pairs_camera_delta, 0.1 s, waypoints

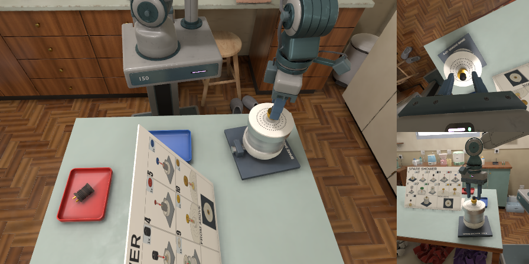R 184 -60 605, -1 61 79, -27 76 -59, 43. Base. Camera 627, 1 -61 -80

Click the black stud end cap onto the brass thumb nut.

position x=-1 y=-15 z=-17 grip=+40 | base forward=+0 left=+0 turn_left=+0.0
